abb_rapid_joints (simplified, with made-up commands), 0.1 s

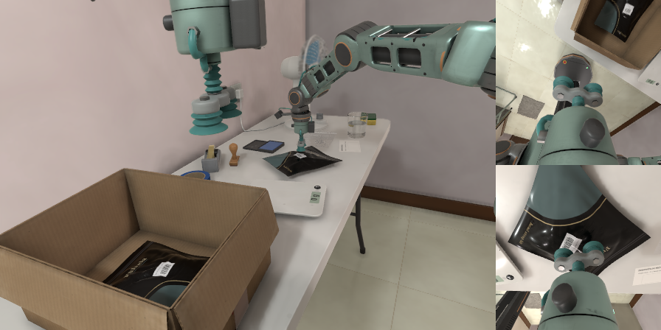R joints 103 51 -27 43 -28 -52 -32, 440 -771 70, 0 0 -100, 0 -100 0, 40. L joints 151 6 55 100 52 -55 4, 457 41 405, 0 0 -100, 0 -100 0, 40. Torso joints 721. Camera 362 298 478, 24 -88 -40, -97 -23 -8
T_ROB_R: MoveAbsJ [103.0,51.0,-27.3,43.4,-27.9,-52.0,-31.5], v10, fine, tool0;
T_ROB_R: g_MoveTo 40.0;
T_ROB_L: MoveAbsJ [150.6,5.9,55.1,100.0,51.9,-54.8,4.1], v10, fine, tool0;
T_ROB_L: g_MoveTo 40.0;
Set_torso [720.5];

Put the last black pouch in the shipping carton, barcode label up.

T_ROB_R: MoveAbsJ [99.1,51.8,-23.9,40.9,-27.4,-52.0,-31.5], v200, fine, tool0;
T_ROB_L: MoveAbsJ [150.6,5.8,55.1,100.0,52.0,-54.8,4.1], v10, fine, tool0;
